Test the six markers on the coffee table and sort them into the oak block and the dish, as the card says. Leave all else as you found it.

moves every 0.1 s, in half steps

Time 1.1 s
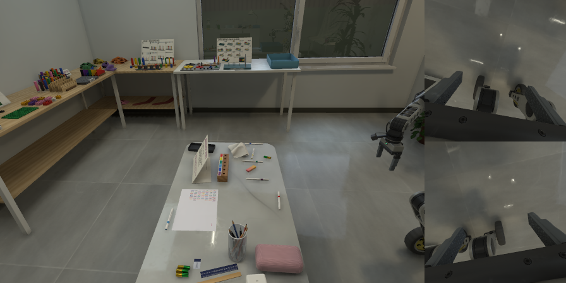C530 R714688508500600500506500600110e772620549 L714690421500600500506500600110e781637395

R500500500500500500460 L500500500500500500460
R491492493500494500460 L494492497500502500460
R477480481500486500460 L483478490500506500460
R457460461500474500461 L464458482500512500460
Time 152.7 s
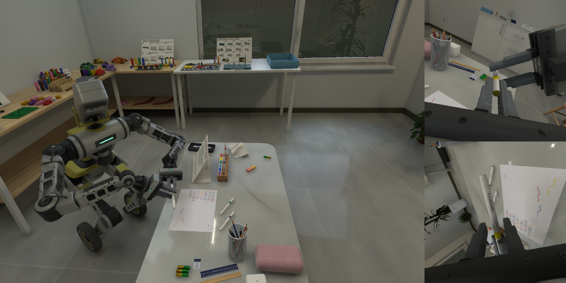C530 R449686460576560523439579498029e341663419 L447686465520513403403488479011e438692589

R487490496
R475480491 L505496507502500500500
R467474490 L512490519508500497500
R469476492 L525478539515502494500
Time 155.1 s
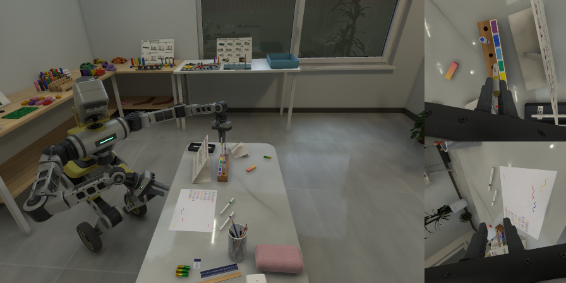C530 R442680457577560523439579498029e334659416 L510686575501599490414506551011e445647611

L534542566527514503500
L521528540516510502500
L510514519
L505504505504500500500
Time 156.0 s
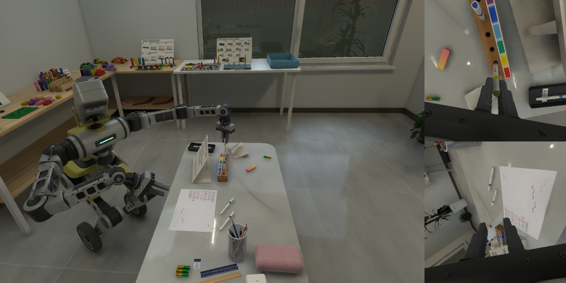C530 R442680457577560523439579498029e335660416 L514691582500600500417500556011e447648607

L498510500498500500500
L498512500
L500514500
L500514500
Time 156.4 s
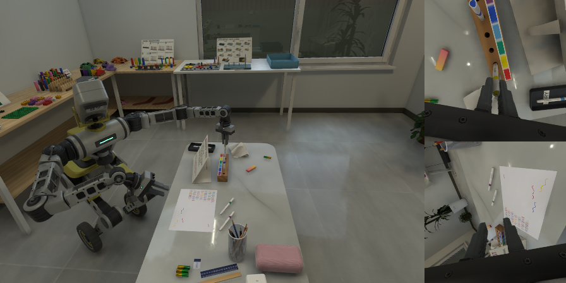C530 R442680457577560523439579498029e335660416 L513694582500600499417500556011e447649608

L500512500
L500512500
L500508500
L500504500
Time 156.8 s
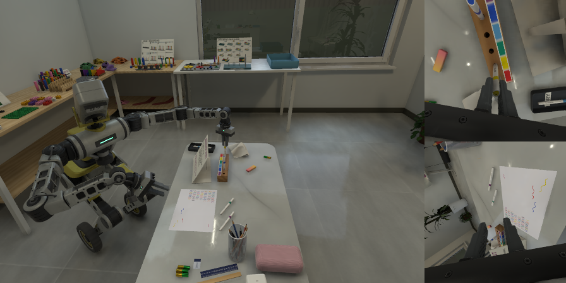C530 R442680457577560523439579498029e335660416 L513697582500600499417500556011e446650608

L500502500
hold
hold
L500506500
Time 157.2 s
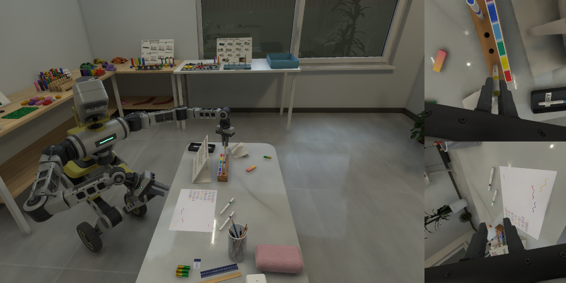C530 R442680457577560523439579498029e335660416 L513697582500600499417500556011e446650608

L500512500
L500522502
L500528502
L500528500
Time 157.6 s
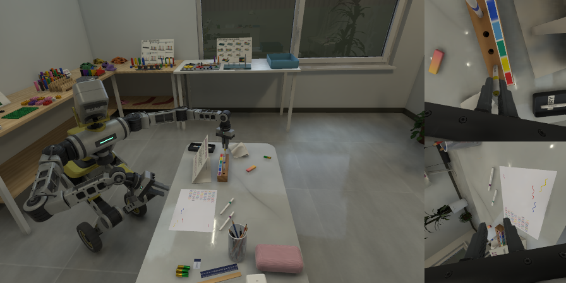C530 R442680457577560523439579498029e334660416 L513702582500600499417500556011e446652608

L500524498e502502500
L500516500e502500500
L500508502500500500512e502498500
L500504500
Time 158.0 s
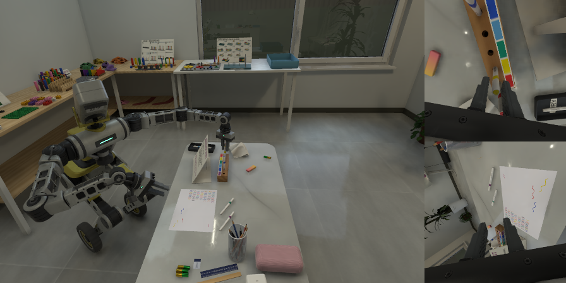C530 R442680457577560523439579498029e335660416 L513705582499600499417500556023e446652608

hold
hold
L500498500
L500488500
R500500498500500500504 L500474498498500500506
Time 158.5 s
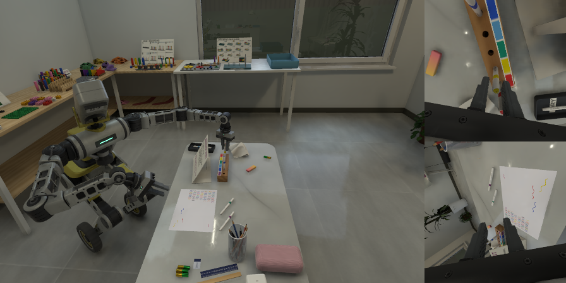C530 R442680457577560523439579498029e335660416 L513703582499600499417500556023e446651608

R493502493502504502500 L495456493496498500500
R482504484507508507500 L488444483494496499500
R464508468514514514500 L475442461486490498500
R446514450521522522500 L460446438478486499500
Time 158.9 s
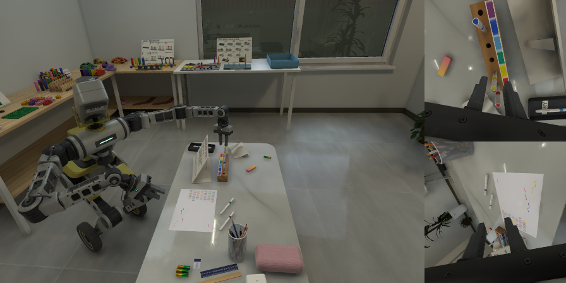C530 R436682452574564521433574509033e331659415 L509692576501600491414506551029e445649611

R432518436526528527500 L450452424472482499500
R425518431526530529500e434484488 L448458418468482500500
R421518429526532529500 L445462416466482500500
R418518427524536529500 L443462416466480500500
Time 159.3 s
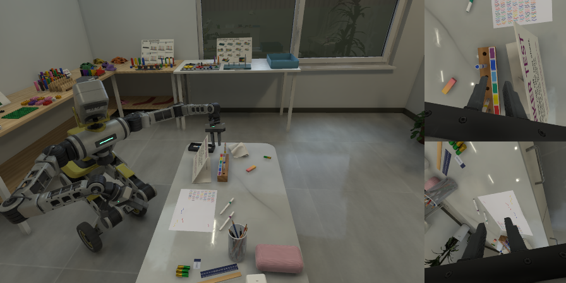C530 R419686437563575519425554539033e317657413 L498682558505595468408517536029e441649618

R416520426522538532500 L445464414466480502500
R416518424522538530500 L445468414466482504500
R414520420520538530500 L445472412464482504500
R409520417518540530500 L443472412463482507500
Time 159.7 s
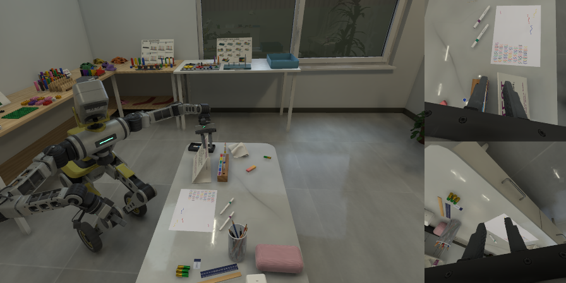C530 R400690420550585515431529567033e303655413 L486675539509584446404522518029e437649622

R407520417518542528500 L443476412463484509500
R405520417515544526500 L443478412465486508500e495498509
R405520417513544527500 L445482414465486508500e499498504
R405520415511544527500 L445484416463486509500e499502504
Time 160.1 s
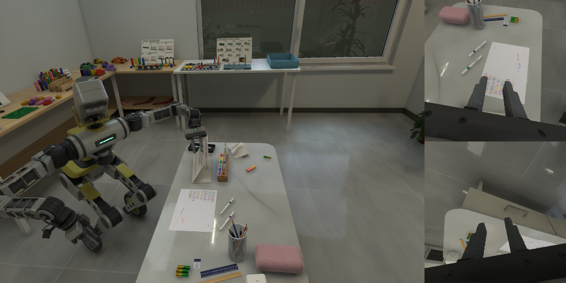C530 R379694401536592511454508589033e292652415 L473671521512568427402518501029e436649624

R405520415509544527500 L446488418463486509500e503506496
R403520415507544525500 L446490418465488510500e509510489
R403520413505544526500 L446496418465490510500e516512480
R400520412503546524500 L446496418465490510500
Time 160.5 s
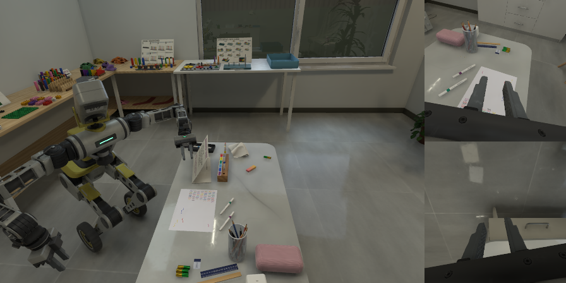C530 R358698382521597507486496599033e286651417 L461669503515548413401509488029e438651621

R398520410501546524500 L446500420465492512500
R396520410501546522500 L444502420465494512500e525550457
R400518412499544522500 L444506424465494512500
R405516417496542521500 L449506430467494512500
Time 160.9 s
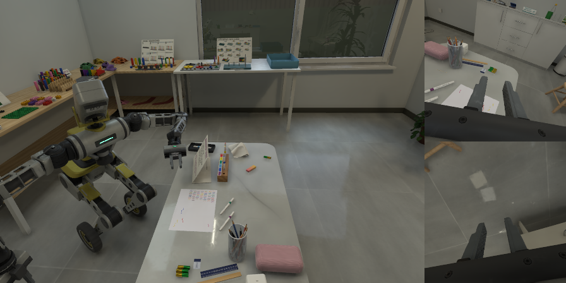C530 R336703363506600502521496598033e285651417 L449670486516525405402497483029e443661612

R428514438496532515500 L463504448475496511500
R453510459497520510500 L478500468483496506500
R481504478497510506500 L490500485490498503500
R497500492
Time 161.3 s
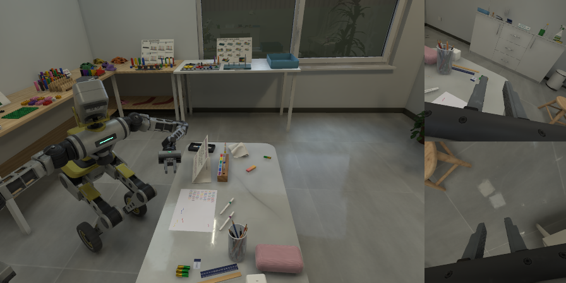C530 R327704355500600500535500594033e288652416 L445670479517516403402490482029e443674604

hold
hold
hold
B500500504
B500500511
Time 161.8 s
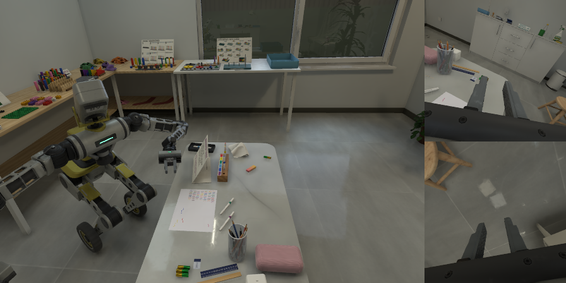C530 R327704355500600500534500594033e289652416 L445670480517516403402490481029e443674604

B500500519
B500500527
R502500500 B500500534
B500500541
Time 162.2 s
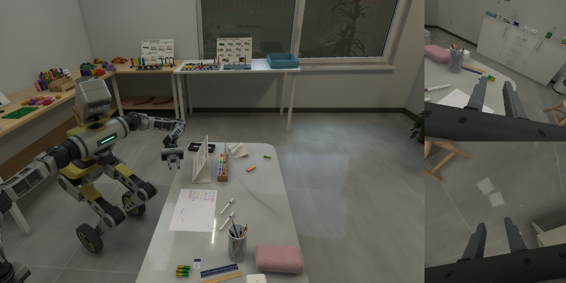C530 R342704355500600500527500596033e298652413 L449670489524516404404490474029e437674612

R502500500 B500500548
L502500502 B500500554
R502500500500498500500 B500500560
B500500565
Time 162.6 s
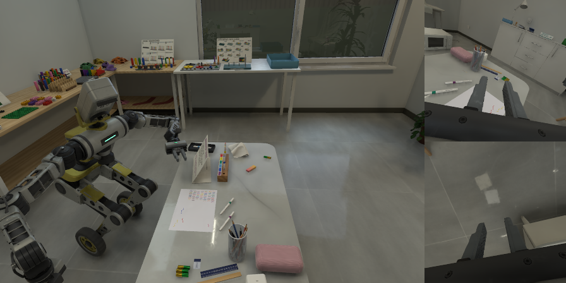C530 R372704359500600500510500599033e319652408 L456670508540516409409490459029e424673628

L500500500500498500500 B500500570
R500500502 B500500573
B500500577
B500500579
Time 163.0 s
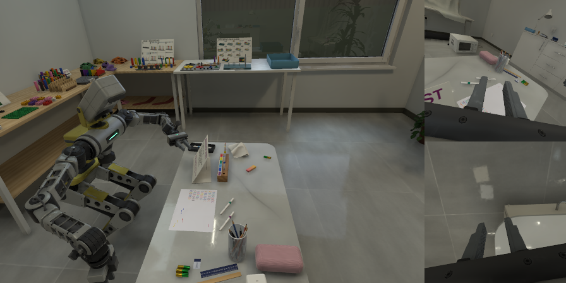C530 R411704371500600500488500599033e349652408 L460670535559516421421490439029e402674645

R502500500 B500500581
B500500582
B500500583
B500500582
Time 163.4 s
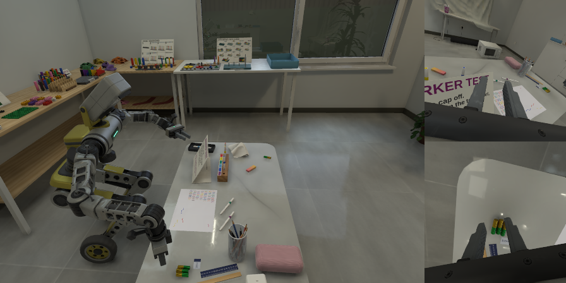C530 R450704395500600500464500593033e381652415 L457670566577516438439490421029e373674658

B500500581
B500500579
B500500576
B500500572
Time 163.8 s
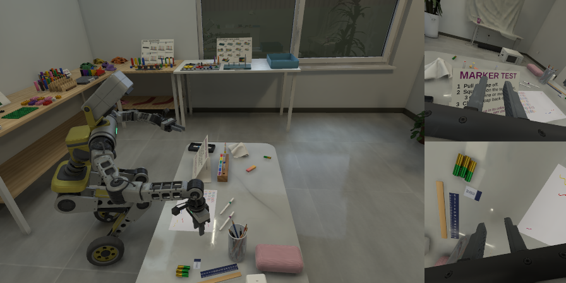C530 R481704427500600500442500582033e409652430 L447670594590516459460490409029e344674664

B500500568
B500500564
R498500498 B500500559
B500500553
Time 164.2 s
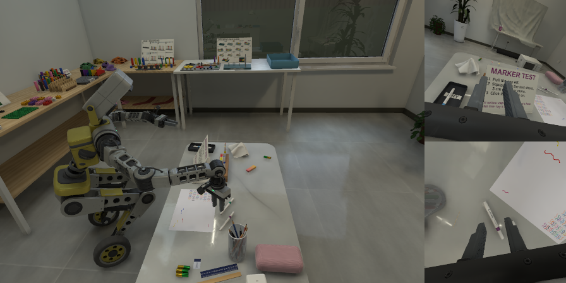C530 R500704457500600500427500569033e429652446 L433670615596516477478490403029e319674663

B500500546
B500500540
L500500498 B500500533
R500500498 B500500525
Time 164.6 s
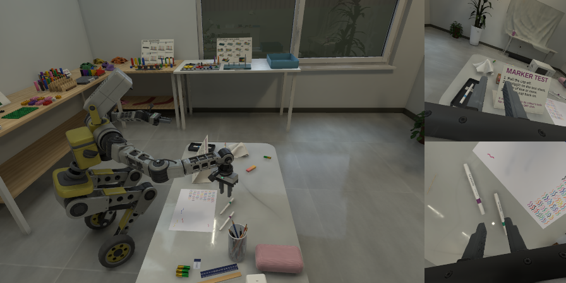C530 R509704479500600500419500559033e440652458 L423670626598516489491490401029e303674660

L502500498 B500500517
R500500496 L502500500500502500500 B500500509
L502500500
hold
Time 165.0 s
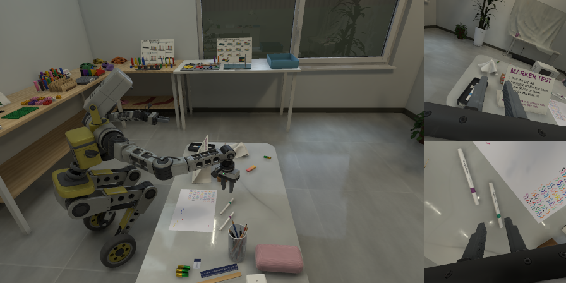C530 R511704484500600500417500556033e442652462 L420670629598516492493490401029e300674659

hold
R500500500500502500500
hold
hold
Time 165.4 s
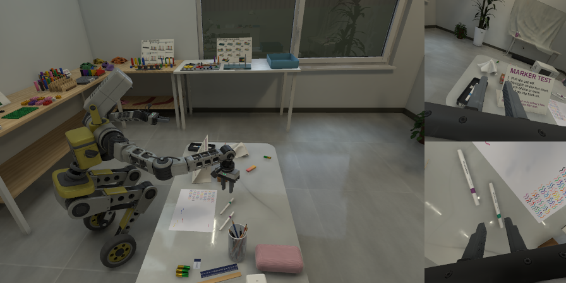C530 R511704484500600500418500557033e442652461 L421670629598516492493490401029e300674659

R500514502
R502530504
R503552508500498500500
R503568510
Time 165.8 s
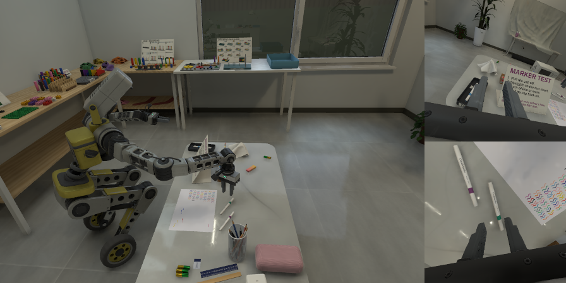C530 R511711484500600500418500557033e443653462 L420670629598516492493490401029e300674659

R503578512
R503578512
R503568510
R502554504
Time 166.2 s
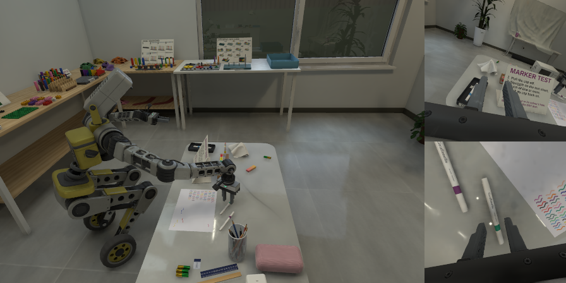C530 R512725487500600500417500556033e444659466 L420670629598516492493490401029e300674659

R502534502
R500518502
R500508502500498500500
R500502500500498500467
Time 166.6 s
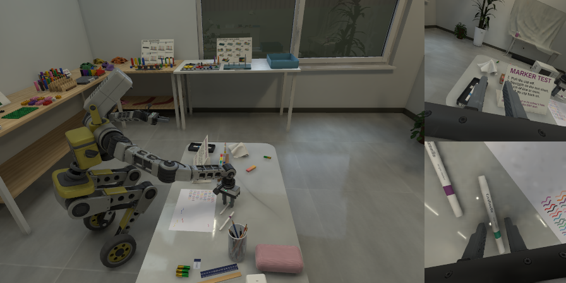C530 R512732487500600500417500556033e445661468 L420670629598516492493490401029e300674659

hold
hold
R500500500
R500498500
R500486500
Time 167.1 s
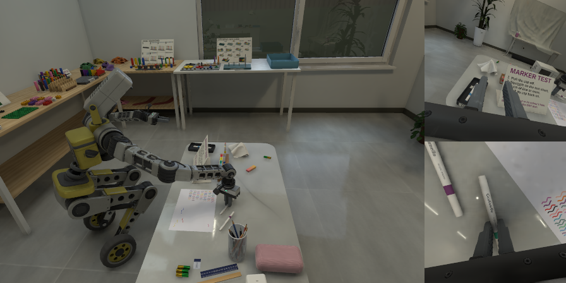C530 R512732487500600500417500556010e445661468 L420670629598516492493490401029e300674659

R498468502
R492442513504492500500
R483422524508484501500
R471410542512474501500
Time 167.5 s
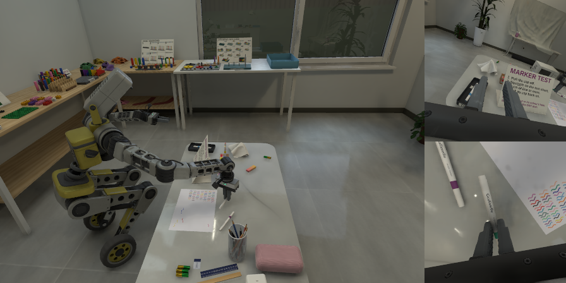C530 R510720490500600503414499551010e443657464 L420670629598516492493490401029e300674659

R461410559516466498500
R456412568520460498500
R454416572522458497500
R453422576522460495500
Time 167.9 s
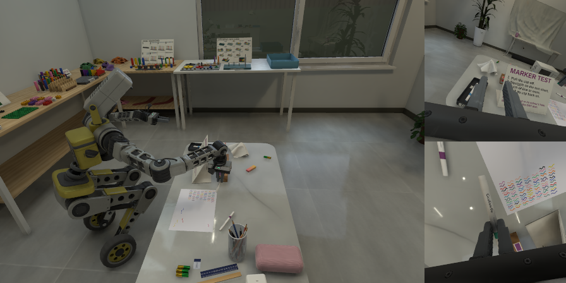C530 R501701504500599516403496524010e440652458 L420670629598516492493490401029e300674659

R453428578519460494500
R452434581519460492500
R452438587521460489500e504488500
R451442591521460489500
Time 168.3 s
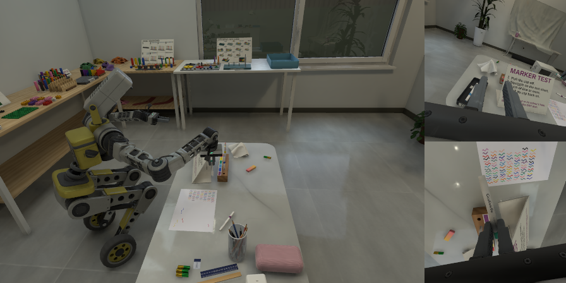C530 R492688519500596529400501497010e439650457 L420670629598516492493490401029e300674659

R451448593521462487500
R449454595520462485500
R450458599522462483500
R448464603522462483500
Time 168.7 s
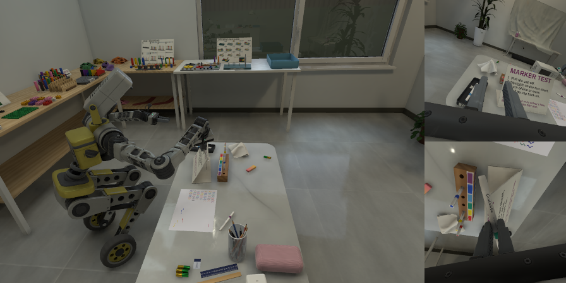C530 R480676543499590544407516466010e442650461 L420670629598516492493490401029e300674659

R447468607522464481500
R445472612522464479500e525504543
R445478614521464477500e526504551
R446484616521466477500e527510559
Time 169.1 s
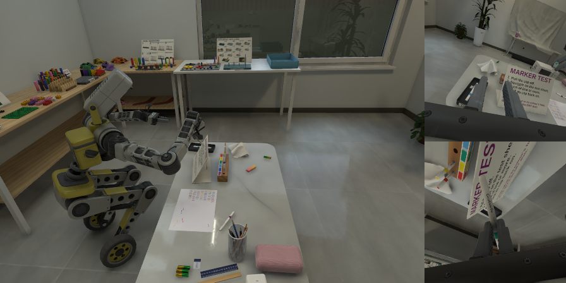C530 R469670564499583556421534448010e448651471 L420670629598516492493490401029e300674659

R446490618521468475500e526510565
R446496619521470473500
R444500622523470473500
R445508624521470473500
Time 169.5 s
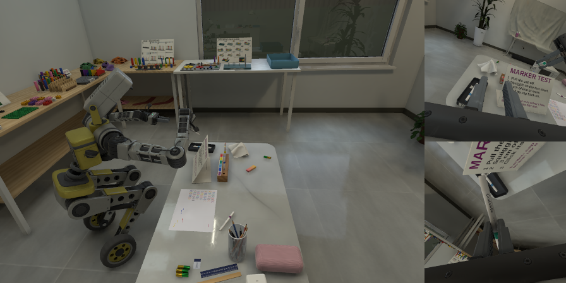C530 R456668593498572569447558438010e453654487 L420670629598516492493490401029e300674659

R445510626521472471500
R445516628521476471500
R448520621521478471500e496522595
R461516593515482478500e493512573
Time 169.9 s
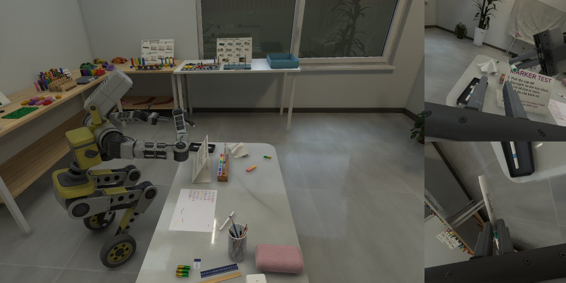C530 R445671617498563578471574440010e454659509 L420670629598516492493490401029e300674659

R477512559510490485500
R491506527505496493500
R499504508
R502500500500500500500
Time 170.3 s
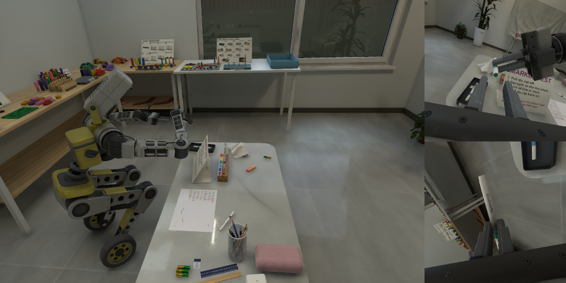C530 R440673629497558582482580443010e453660515 L420670629598516492493490401029e300674659

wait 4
R502500498
hold
hold
hold
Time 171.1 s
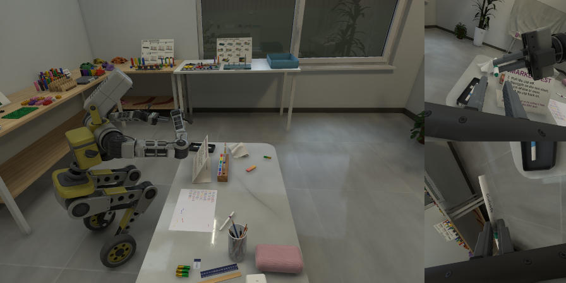C530 R440673628498558582482580443010e453660515 L420670629598516492493490401029e300674659

B500500498
B500500493
B500500485
B500500477
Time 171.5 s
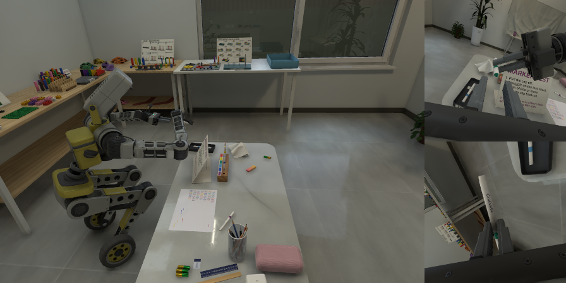C530 R442673626499558582481580443010e453660512 L422670627598516489491490401029e302674659

B500500469
B500500462
R502500498 L502500498 B500500455
B500500448
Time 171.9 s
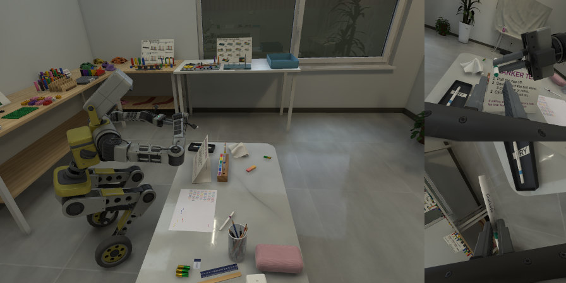C530 R453673611510558581474580446010e449660499 L434670615596516476478490403029e316674662

B500500442
B500500437
B500500433
B500500428
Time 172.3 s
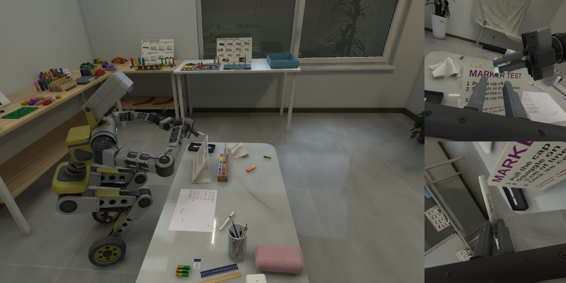C530 R465673586526558577464580452010e440660478 L447670594589516458459490409029e340674664

B500500424
B500500421
B500500420
R500500498 L500500498 B500500418
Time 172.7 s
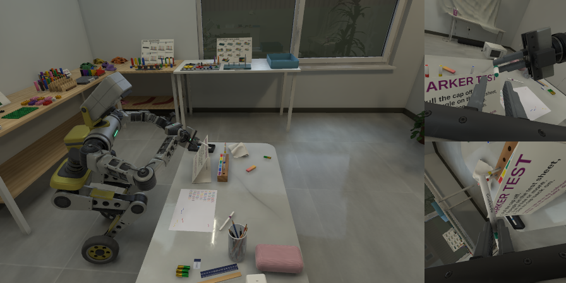C530 R473673554544558569453580462010e422660455 L457670566577516438439490422029e370674659

B500500417
L500500500 B500500417
B500500419
B500500421
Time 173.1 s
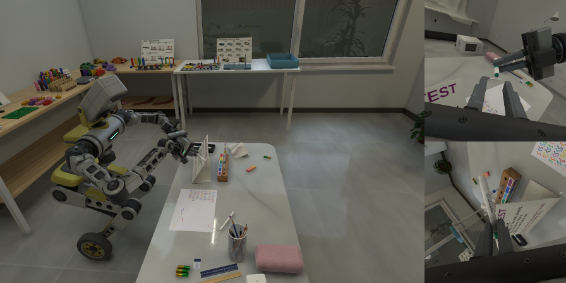C530 R472673519559558556445580475010e399660436 L460670535559516421421490439029e399674647

B500500423
B500500426
B500500430
B500500434
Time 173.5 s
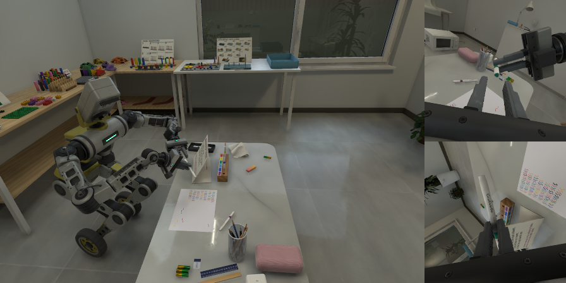C530 R464673489570558541441580488010e374660425 L456670507540516410410490458029e422674630

R502500502 B500500440
B500500446
L500500502 B500500452
B500500458
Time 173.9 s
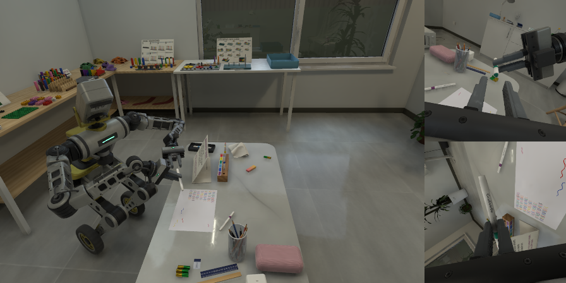C530 R456673472576558531440580497010e354660420 L450670490526516405405490472029e436674614

B500500466
B500500473
R500500502 B500500481
L500500502 B500500489
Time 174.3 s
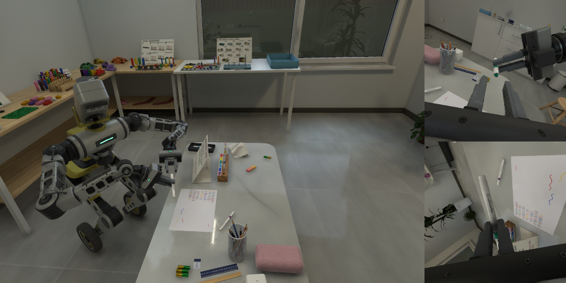C530 R450673461578558524440580502010e344660419 L446670481518516403402490480029e442674605

hold
hold
R500506500 L501508494
R500516500 L502518486
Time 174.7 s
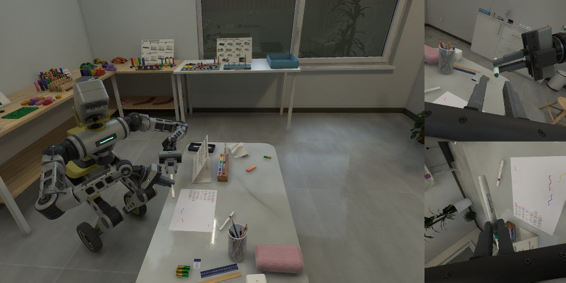C530 R450673461578558524440580502010e343660419 L445671480518516403402490481029e443674604

R500528502 L505530473
R500534502 L507538463
R500538502 L507544459
R500538502 L507544463
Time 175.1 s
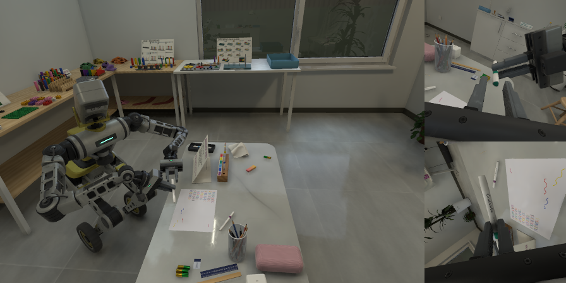C530 R450681461578558524440580502010e343664419 L447680472517516403402490481029e442681597

R500530502 L506534471
R500520502 L504522479
R498510500 L502512488
L501504492500500500472
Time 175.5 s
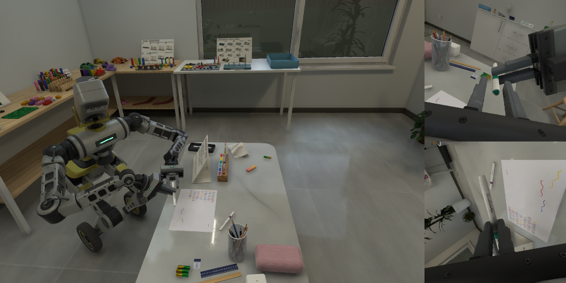C530 R450685462578558524440580502010e342666420 L448684468517516403402490481024e441685593

L501500496
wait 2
R500500500
R502500498 L500500502
R503502492 L499498508
